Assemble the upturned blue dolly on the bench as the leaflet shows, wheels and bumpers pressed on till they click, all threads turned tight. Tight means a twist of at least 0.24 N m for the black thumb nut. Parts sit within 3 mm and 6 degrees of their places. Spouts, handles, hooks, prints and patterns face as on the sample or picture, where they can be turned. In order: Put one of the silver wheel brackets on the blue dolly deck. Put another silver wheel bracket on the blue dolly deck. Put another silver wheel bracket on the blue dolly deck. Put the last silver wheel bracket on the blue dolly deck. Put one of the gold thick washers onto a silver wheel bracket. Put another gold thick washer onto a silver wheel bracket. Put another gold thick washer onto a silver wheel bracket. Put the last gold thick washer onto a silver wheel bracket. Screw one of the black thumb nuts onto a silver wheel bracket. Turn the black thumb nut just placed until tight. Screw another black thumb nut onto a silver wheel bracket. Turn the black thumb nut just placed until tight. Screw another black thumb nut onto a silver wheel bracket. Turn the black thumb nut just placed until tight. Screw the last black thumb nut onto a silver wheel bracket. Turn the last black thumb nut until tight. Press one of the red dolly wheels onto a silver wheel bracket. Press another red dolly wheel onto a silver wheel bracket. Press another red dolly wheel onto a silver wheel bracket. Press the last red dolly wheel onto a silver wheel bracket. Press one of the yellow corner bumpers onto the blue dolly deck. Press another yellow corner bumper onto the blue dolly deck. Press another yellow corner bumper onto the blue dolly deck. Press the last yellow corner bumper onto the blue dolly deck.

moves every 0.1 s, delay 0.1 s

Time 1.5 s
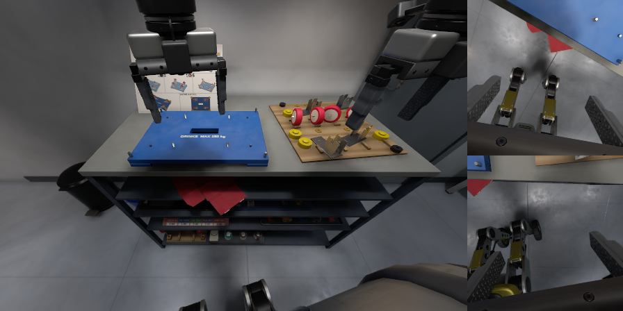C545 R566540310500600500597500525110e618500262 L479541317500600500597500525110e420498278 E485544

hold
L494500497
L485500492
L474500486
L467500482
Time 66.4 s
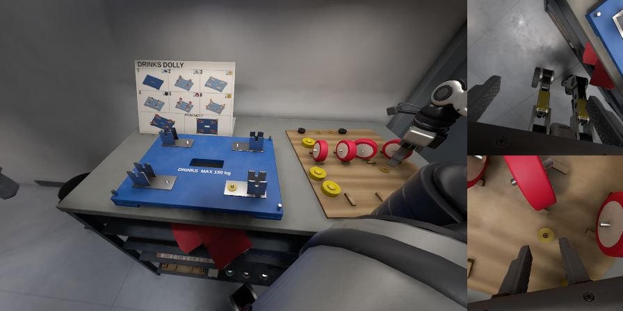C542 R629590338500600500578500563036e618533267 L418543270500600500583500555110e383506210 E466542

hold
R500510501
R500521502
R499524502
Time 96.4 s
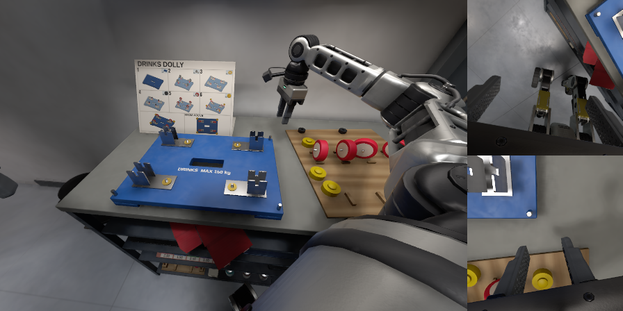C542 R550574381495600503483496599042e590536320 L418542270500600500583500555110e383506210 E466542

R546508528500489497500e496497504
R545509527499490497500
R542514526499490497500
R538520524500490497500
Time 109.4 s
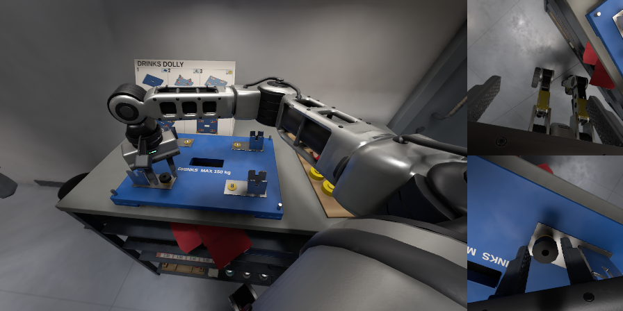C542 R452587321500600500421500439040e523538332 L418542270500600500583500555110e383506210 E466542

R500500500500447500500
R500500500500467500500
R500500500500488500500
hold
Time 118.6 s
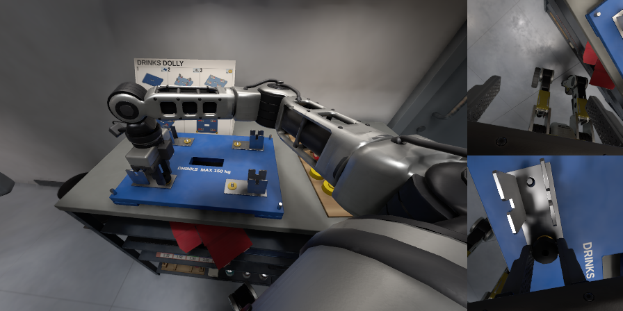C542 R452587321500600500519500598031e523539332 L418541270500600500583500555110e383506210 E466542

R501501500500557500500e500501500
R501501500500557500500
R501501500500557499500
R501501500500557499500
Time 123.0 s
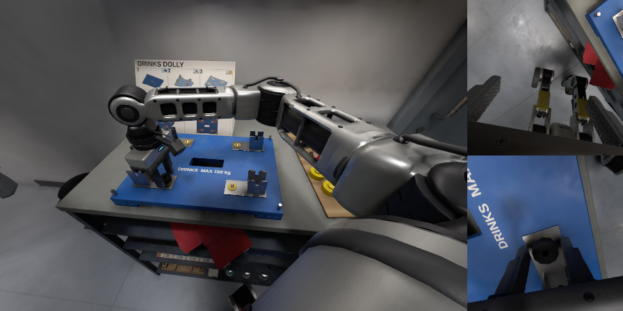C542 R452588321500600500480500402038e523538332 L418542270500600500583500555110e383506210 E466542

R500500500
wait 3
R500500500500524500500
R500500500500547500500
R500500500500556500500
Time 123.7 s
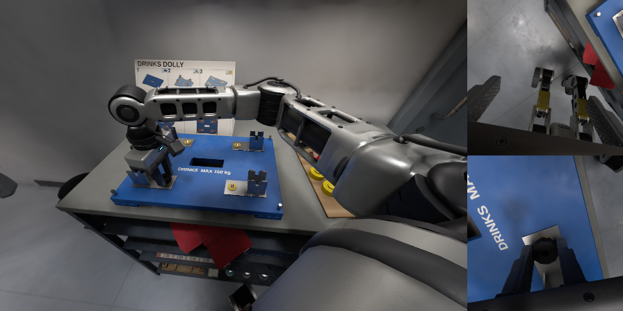C542 R452588321500600500468500405030e523538332 L418542270500600500583500555110e383506210 E466542

R500500500500556500500
R500500500500557500500e500500500
R500500501500557500500
R500500501500557500500
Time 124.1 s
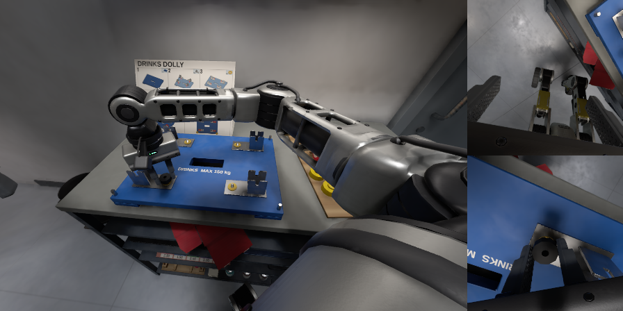C542 R452588321500600500405500469030e523539332 L418542270500600500583500555110e383506210 E466542

R500500501500557500500
R500500501501557500500
R500500501501557500500e500500500
R501500501501557500500
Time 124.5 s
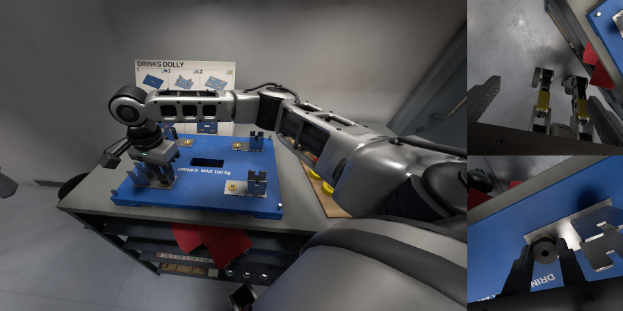C542 R452589321500600500413500549030e522541332 L418542270500600500583500555110e383506210 E466542

R501500501500557500500
R501500501500557500500
R501500501500557500500e500501500
R501500500500556500500
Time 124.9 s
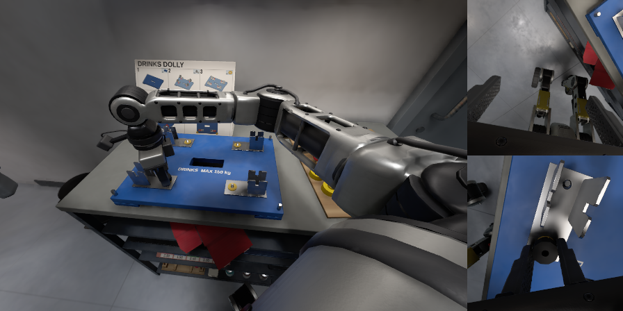C542 R452589321500600500478500598030e523542332 L418542270500600500583500555110e383506210 E466542

R501500500500556500500
R501500500500557499500
R501500500500557499500
R501500500500557500500e500501500
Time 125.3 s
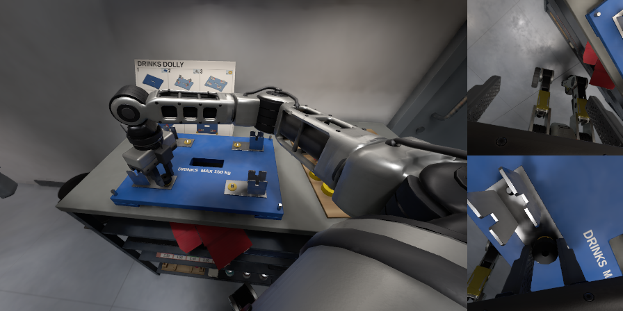C542 R452589321500600500557500582030e522544331 L418542270500600500583500555110e383506210 E466542

R501500500500557500500
R501500500500557500500
R501500499500557499500
R501500499500556499500
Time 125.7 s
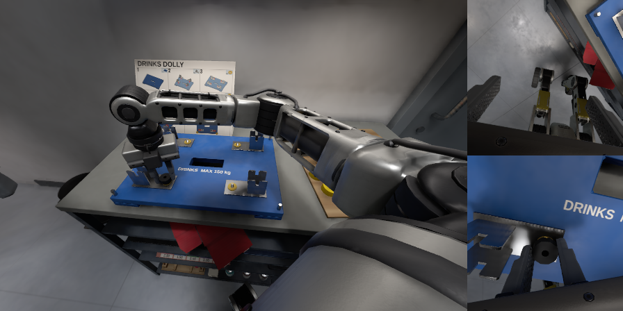C542 R452588321500600500597500523030e523544331 L418542270500600500583500555110e383506210 E466542

R501500499500556499500
R501500499500557499500e499503499
R500500499500553499510
R500500499500534499500
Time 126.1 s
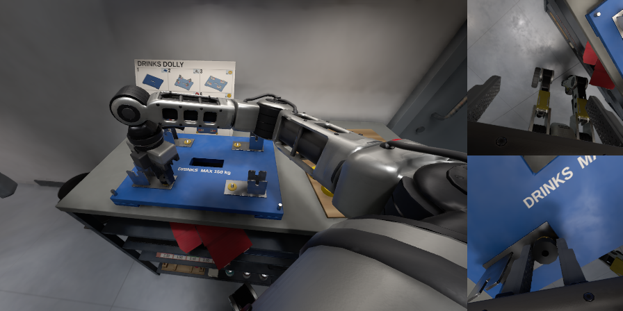C542 R452589321500600500577500436030e522547331 L418542270500600500583500555110e383506210 E466542

hold
R500500500500502500500
R500500500500496500500
R501500500500477500500
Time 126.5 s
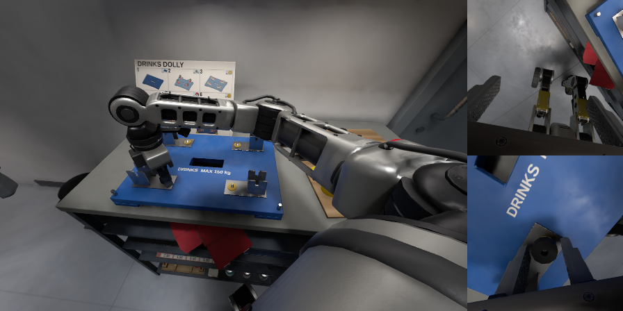C542 R452589321500600500562500422040e522548331 L418542270500600500583500555110e383506210 E466542

R500500501500456500500
R500500501500445500500
R500500500500443500500e501492502
R500500500500443500500
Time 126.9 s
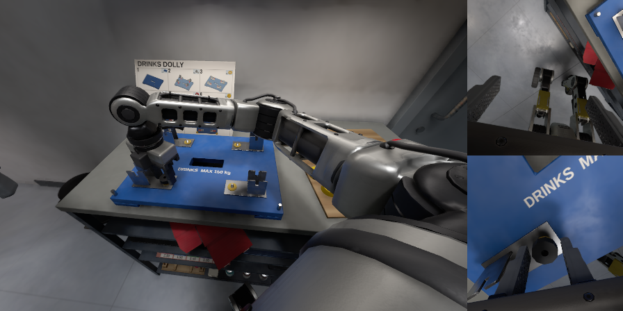C542 R452589321500600500597500474040e522546331 L418542270500600500583500555110e383506210 E466542

R500500500500444500500
R500500500500444500500
R500500500500443500500
R500500500500443500500e500493501
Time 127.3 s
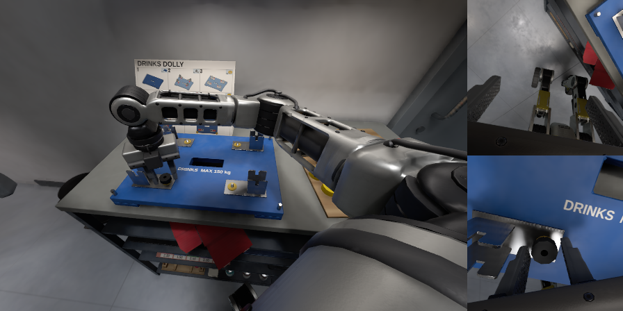C542 R452588321500600500584500554040e523544332 L418542270500600500583500555110e383506210 E466542

R500500500500443499500
R500500501500443500500
R500500500500443500500
R500500500500444500500
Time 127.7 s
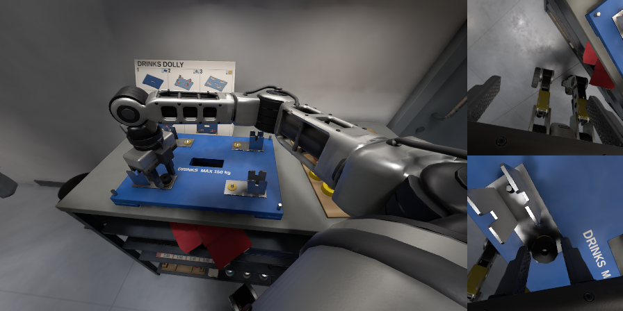C542 R452589321500600500517500599040e523542332 L418542270500600500583500555110e383506210 E466542

R500500500500444500500
R500500500500443500500e501494501
R500500500500443500500
R500500500500443500500
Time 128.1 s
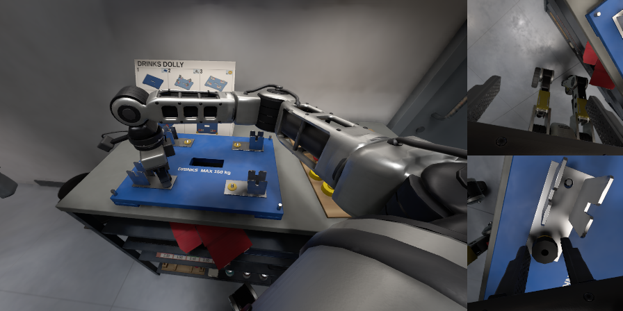C542 R452589321500600500438500579040e523540332 L418542270500600500583500555110e383506210 E466542

R500500500500443500500
R500500500500444500500
R500500500500444500500
R499500500500443500500e499496500
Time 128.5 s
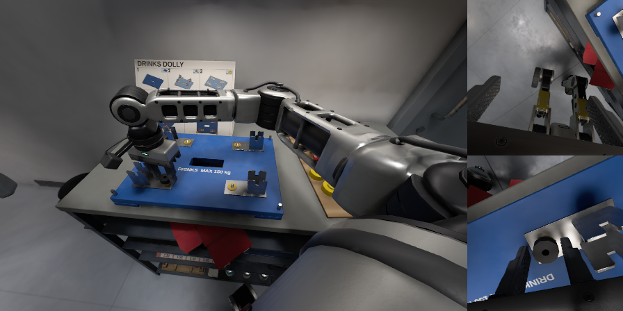C542 R452589321500600500400500508040e523540332 L418542270500600500583500555110e383506210 E466542

R499499500500443500500
R500499500500443500500
R501501499500443500500
R501501500500443500500e502495501
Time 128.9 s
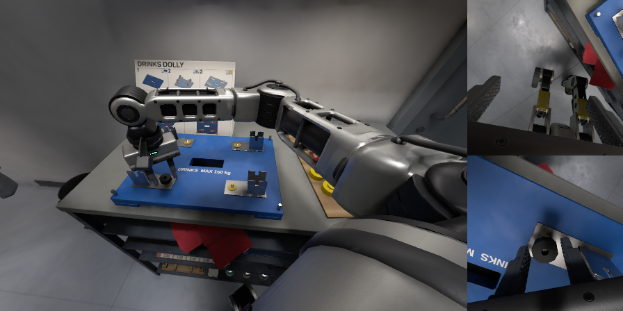C542 R452589321500600500427500431040e523539332 L418542270500600500583500555110e383506210 E466542

R500500500500447500500
R500499500500467500500
R500500500500488500500
R500500500500498500500
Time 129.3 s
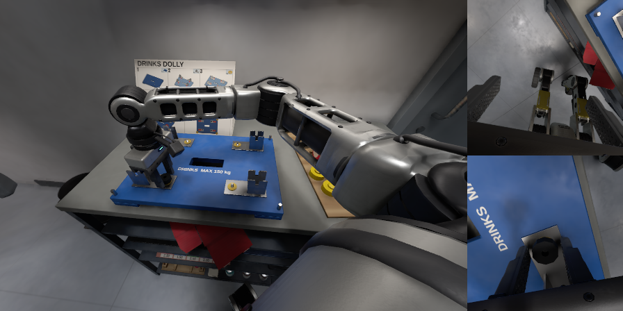C542 R452588321500600500480500402040e523538332 L418542270500600500583500555110e383506210 E466542

R500500500500500500460
hold
hold
hold
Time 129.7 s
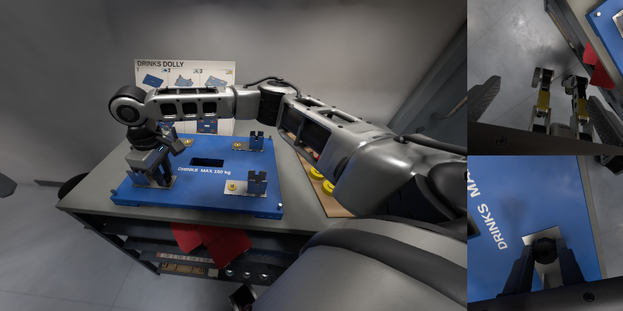C542 R452588321500600500480500402028e523538332 L418542270500600500583500555110e383506210 E466542

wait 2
R500500500500523500500
R500500500500546500500
R500500500500555500500
R500500500500555500500
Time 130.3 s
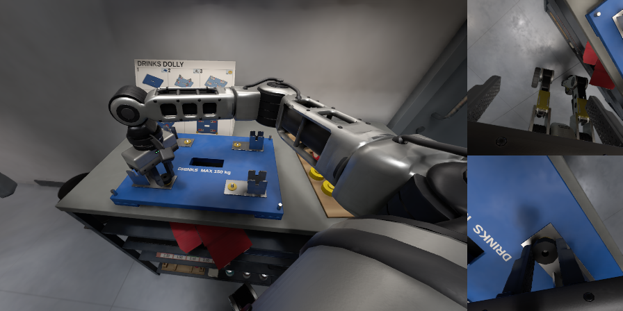C542 R452588321500600500441500419028e523538332 L418542270500600500583500555110e383506210 E466542

R500500500500556500500e500500500
R500500501500556500500
R500500501500556500500
R500500501500556500500
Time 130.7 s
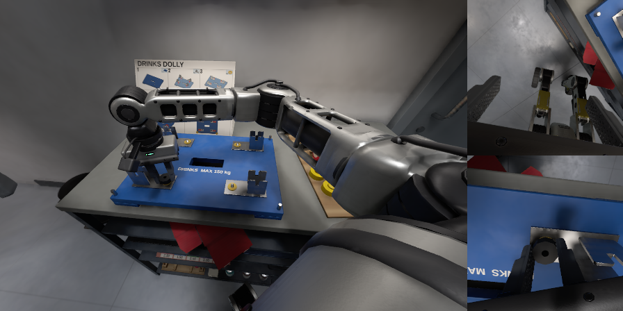C542 R452589321500600500401500487028e523539332 L418542270500600500583500555110e383506210 E466542

R500500501501556500500
R500500501501556500500e500500500
R501500501500556500500
R501500501500556500500
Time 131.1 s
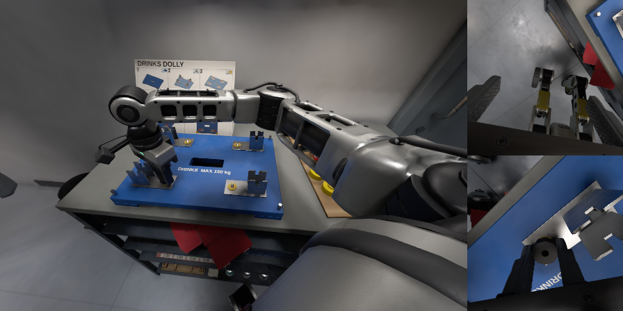C542 R452589321500600500430500571028e523541332 L418542270500600500583500555110e383506210 E466542

R501500501500555500500
R501500501500555500500
R501500501500556499500e501500500
R501500500500556499500
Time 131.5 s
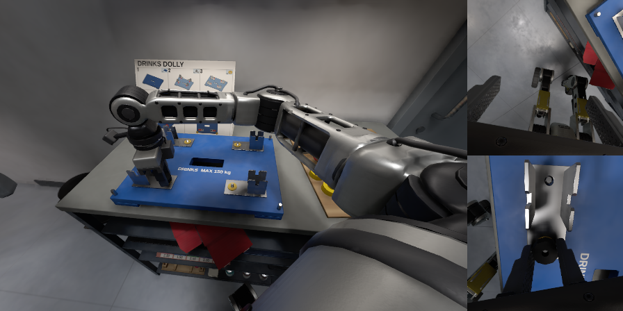C542 R452589321500600500503500600028e523542332 L418542270500600500583500555110e383506210 E466542

R501500500500556499500
R501500500500556499500
R501500500500556499500
R501500500500554499500
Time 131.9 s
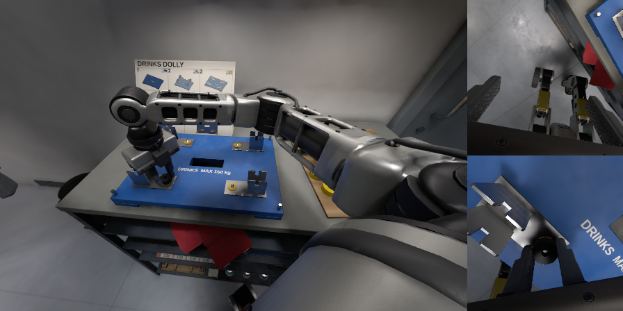C542 R452589321500600500568500573028e523543332 L418542270500600500583500555110e383506210 E466542

R501500500500543499500e501501500
R501500500500532499500
R501500499500527499500
R501500499500526500500
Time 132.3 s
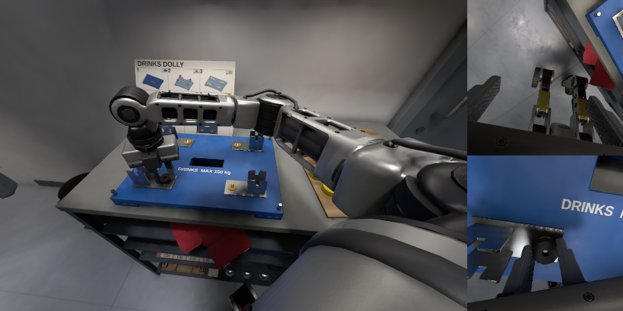C542 R452589321500600500597500523028e522544331 L418542270500600500583500555110e383506210 E466542

R501500499500526500500
R501500499500525500500
R501500499500525500500
R501500499500526500500
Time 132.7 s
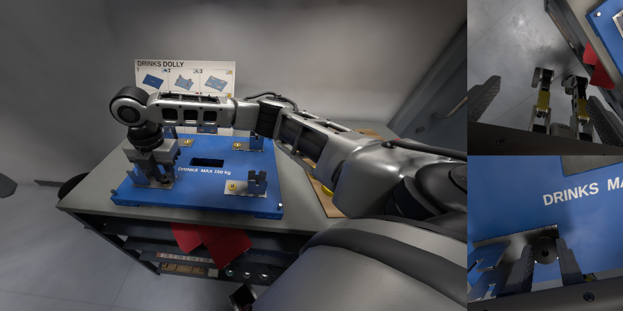C542 R452589321500600500598500481028e522546331 L418542270500600500583500555110e383506210 E466542

R501500499500526500500e499499500
R500500499500525500500
R500500499500519500500
R500500499500513500500
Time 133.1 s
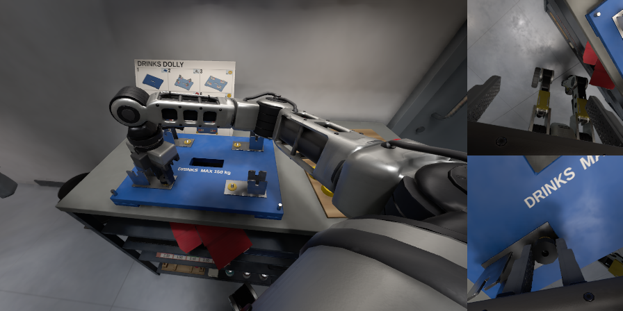C542 R452589321500600500588500452028e522546331 L418542270500600500583500555110e383506210 E466542

R500500500500498500500
hold
hold
hold
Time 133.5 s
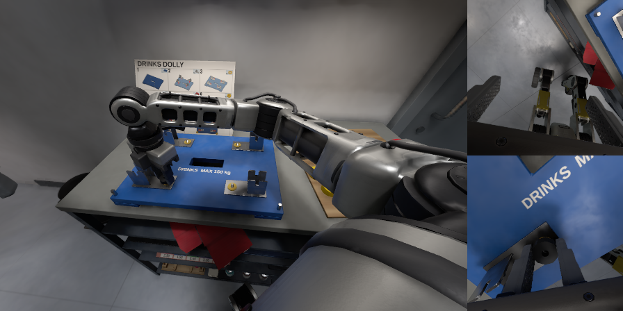C542 R452589321500600500587500450028e522546331 L418542270500600500583500555110e383506210 E466542

hold
R500500500500498500513
hold
hold
hold
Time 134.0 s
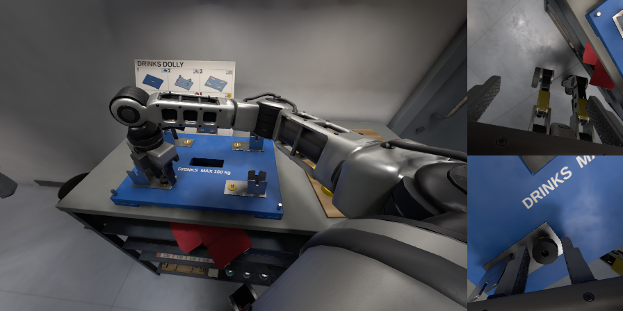C542 R452589321500600500587500452041e522546331 L418542270500600500583500555110e383506210 E466542

R500498500
R503487501500497500500
R508476504500493500500e507481505
R520474510500488500500e520475509
R532478515500483500500
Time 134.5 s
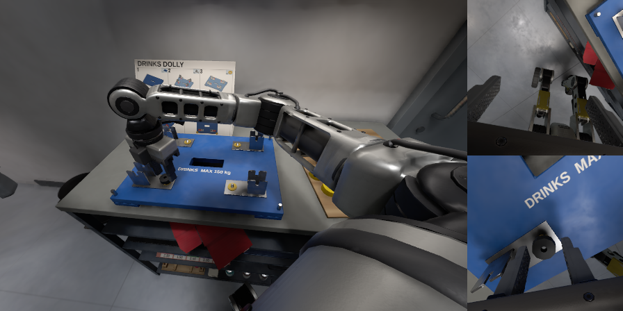C542 R454582322500600501591500458041e526540333 L418542270500600500583500555110e383507210 E466542

R539483518500481500500e538486508
R541486518500481500500e541483506
R542489518500481499500e543486504
R542492518499480499500
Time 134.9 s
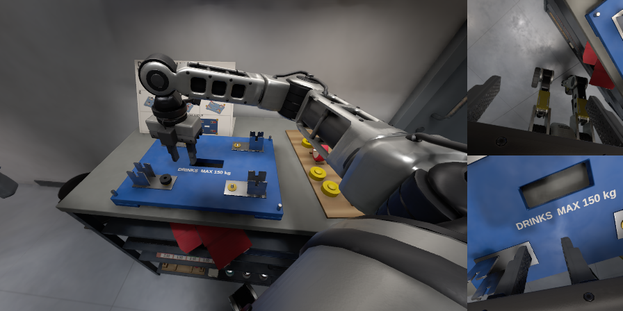C542 R468576328499600501598501481041e539535335 L418542270500600500583500555110e383506210 E466542

R542493518499480499500
R543494517500480500500
R544494517500481500500
R544495517500481499500
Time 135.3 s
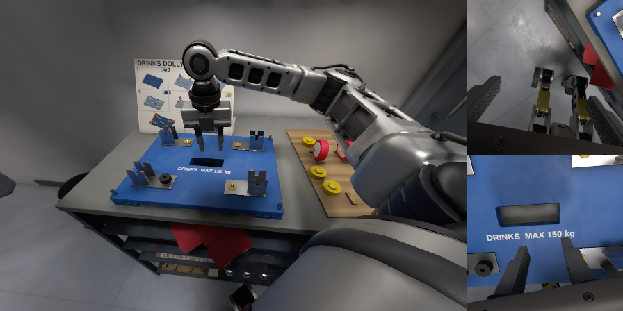C542 R487572336499600500599501510041e557533334 L418542270500600500583500555110e383506210 E466542

R543496517500480499500
R544497516500480499500
R544497516500480500500
R544497515500480500500
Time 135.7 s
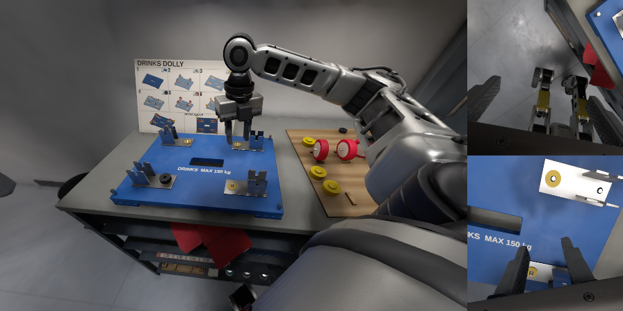C542 R506570343500600500593500538041e574534329 L418542270500600500583500555110e383506210 E466542

R544498515500480500500
R544499515500481499500e531496480
R545499514500481499500
R545499513500480500500
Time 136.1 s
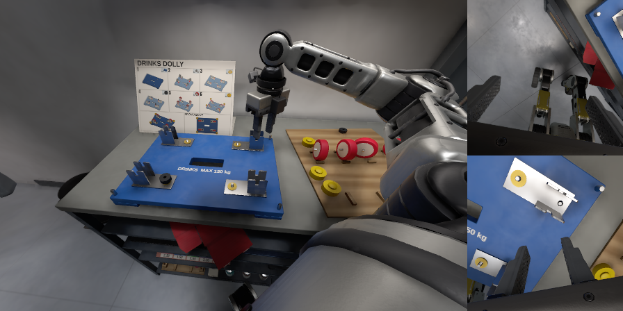C542 R525570349500600500578500563041e589533321 L418542270500600500583500555110e383506210 E466542

R545500513500480500500
R545500513500480499500
R545500513500480499500
R545500512500480500500
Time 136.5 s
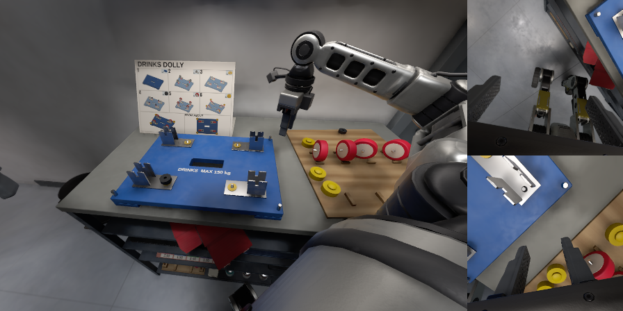C542 R546570355500600500554500584041e601532309 L418542270500600500583500555110e383506210 E466542

R545501511500480500500
R546502511500480500500
R546502511501480500500
R545503510501480499500
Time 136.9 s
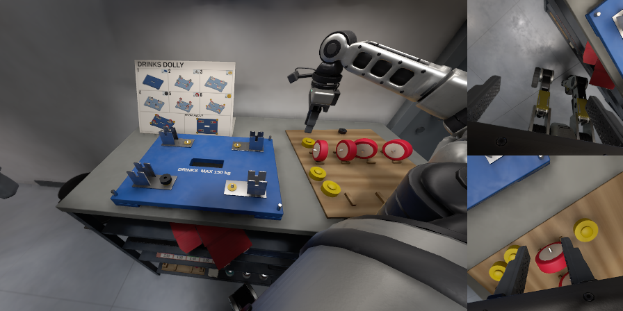C542 R566570360499600499527501596041e607531301 L418542270500600500583500555110e383506210 E466542

R545503510500480499500
R546504509500480500500
R546505509500480500500e505501492
R546505508500480499500e503503495
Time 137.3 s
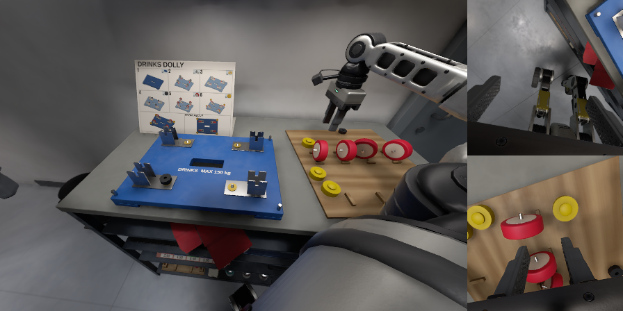C542 R586572364499600500498500600041e610531297 L418542270500600500583500555110e383507210 E466542

R545506509500480499500
R545507508500480500500
R545509507501480500500
R545511506501480500500
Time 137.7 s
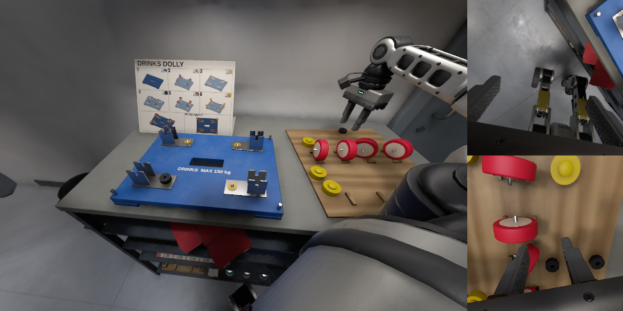C542 R605574367499600499470501595041e610530296 L418542270500600500583500555110e383506210 E466542

R543516506500480499500
R538520506500481499500
R525524504500484499500
R511524501501487500500
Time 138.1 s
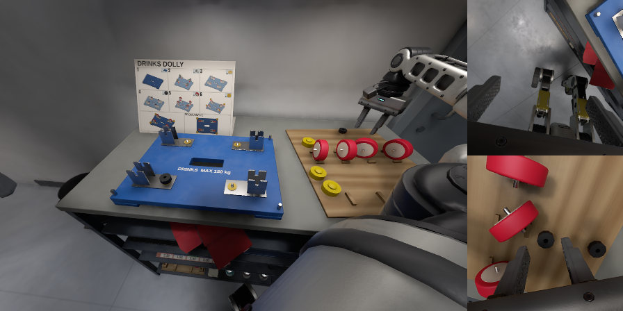C542 R622581369500600499445500584041e608531299 L418542270500600500583500555110e383506210 E466542

R502516500501492500500
hold
hold
hold
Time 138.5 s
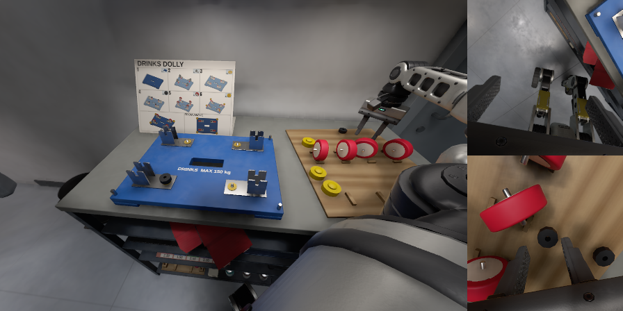C542 R624587369500600500437500578041e608531299 L418542270500600500583500555110e383506210 E466542

R500511502
R499521503
R499524503499500500500
R500521501
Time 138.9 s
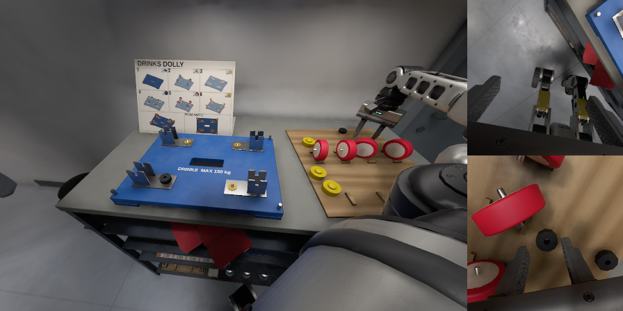C542 R624593370500600500437500578041e607532301 L418542270500600500583500555110e383506210 E466542

R500513500
hold
hold
R500499500500500500460
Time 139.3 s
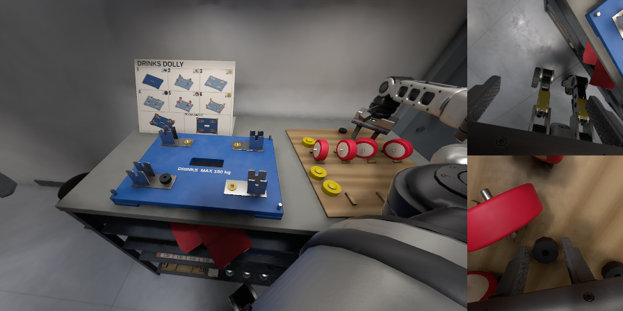C542 R624597370500600499437501578041e607532301 L418542270500600500583500555110e383506210 E466542

R500500500500500500460
R500500500500500500469
hold
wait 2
R500487500500497500500
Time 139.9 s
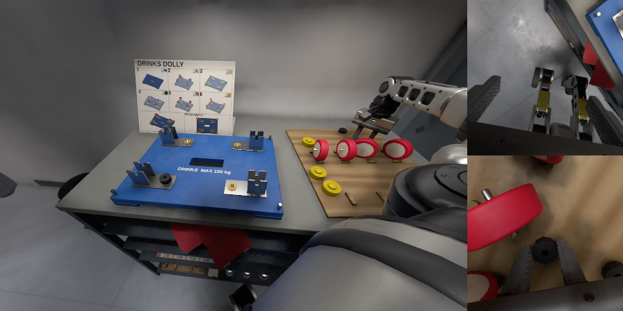C542 R624597370500600499437501578031e607532301 L418542270500600500583500555110e383506210 E466542

R498474500500494500500
R488464500500490500500
R476460499500485500500
R464465498500482500500
